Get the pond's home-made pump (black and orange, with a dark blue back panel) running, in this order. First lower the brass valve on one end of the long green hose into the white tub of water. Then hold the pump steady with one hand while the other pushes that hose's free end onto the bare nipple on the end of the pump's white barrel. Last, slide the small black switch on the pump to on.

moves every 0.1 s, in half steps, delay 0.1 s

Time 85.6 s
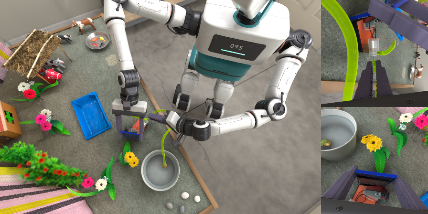C568 R467675283495577436401502511079e457596395 L487681311428556540449417524008e608647307

L500500500
L500498497
L498498496
L497498495
L495500493
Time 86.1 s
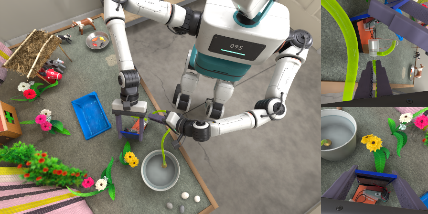C568 R467675283495577436401502511079e457596395 L487681311428556540449417524008e607647307

L495500493
L495500493
hold
hold
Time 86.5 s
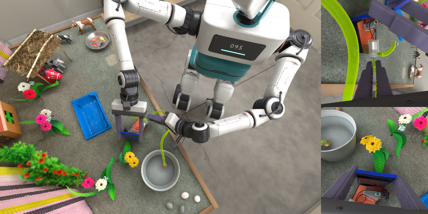C568 R467675283494576435401501511079e457596395 L487681310428556541449418524008e606647308

hold
L497500495
L497500492
L494500489
L494498489
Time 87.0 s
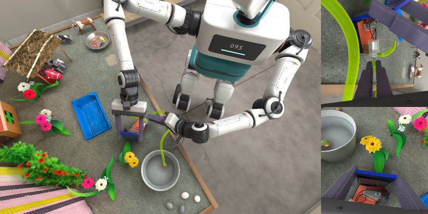C568 R467675283494576435401501511079e457596395 L486681310428556541449418524008e605647308

L493498486
R506504505 L493498486
hold
L495498488
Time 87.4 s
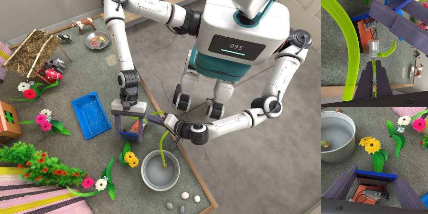C568 R466674282494575435401501511079e457596395 L486681309429557542449418524008e604646309

hold
hold
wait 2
L498498487
hold
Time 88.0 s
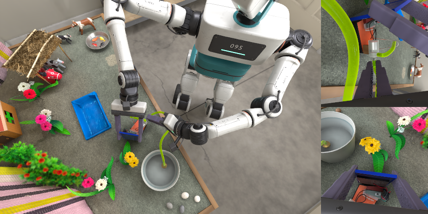C568 R466674282494575435401501511079e457596395 L486681309429557542449418524008e603646309

L498496487
L498496487
hold
L499496486
